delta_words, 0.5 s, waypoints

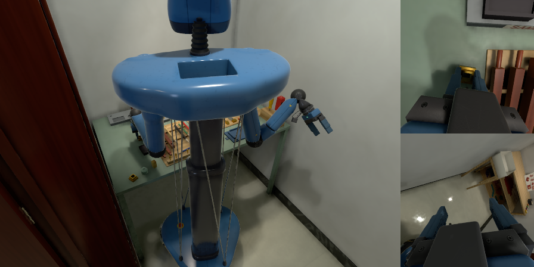R 629 760 992, 55 64 -53, 14 -70 -70, 94. L -422 1023 1301, -9 97 24, 94 0 35, 27. Base. Camera 1851, -1 61 79, 100 1 0

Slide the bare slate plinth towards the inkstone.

R right 0 L right 0 open 45 B500500500
